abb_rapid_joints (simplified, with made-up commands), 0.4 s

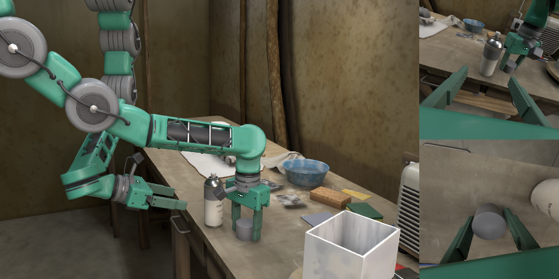R joints -38 24 10 43 153 92 132, 430 101 9, 0 0 -100, -86 52 0, 59. L joints -76 -32 40 63 69 134 68, 250 74 97, 72 60 -35, 64 -77 0, 85. Torso joints 430. Base. Camera 587 -778 502, -27 93 -26, 96 28 0
T_ROB_R: MoveAbsJ [-38.0,24.4,9.6,43.0,152.7,92.1,131.7], v10, fine, tool0;
T_ROB_R: g_MoveTo 58.7;
T_ROB_L: MoveAbsJ [-76.2,-32.0,39.9,62.8,68.7,134.4,68.2], v10, fine, tool0;
T_ROB_L: g_MoveTo 85.0;
Set_torso [430.5];
Set_base [0.0,0.0,0.0];

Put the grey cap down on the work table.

T_ROB_R: MoveAbsJ [-38.0,23.3,10.8,44.3,151.9,93.9,130.9], v20, fine, tool0;
T_ROB_R: g_MoveTo 84.7;
Set_base [-0.1,0.2,0.0];
